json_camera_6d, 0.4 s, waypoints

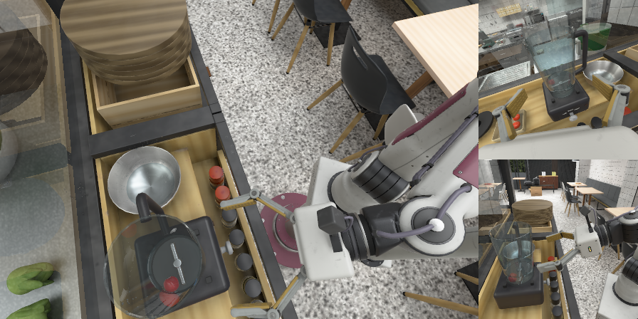R -19 153 399, -94 23 25, -12 -92 38, 144. Camera 1691, 5 -39 -92
{"arm": {"position": [-0.019, 0.153, 0.399], "rotation": [-0.322, -0.327, -0.889, -0.124, -0.916, 0.382], "gripper": 0.144}}

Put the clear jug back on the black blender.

{"arm": {"position": [-0.014, 0.152, 0.398], "rotation": [-0.325, -0.326, -0.888, -0.124, -0.916, 0.382], "gripper": 0.144}}
